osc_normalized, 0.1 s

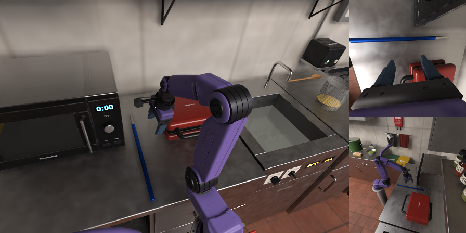R 407 89 197, 23 15 -96, 96 15 26, 66. Camera -153 238 760, 69 -28 -67, -32 -95 7

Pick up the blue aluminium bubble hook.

[0.005, 0.042, -0.055, 0.082, 0.020, -0.233, -0.34]
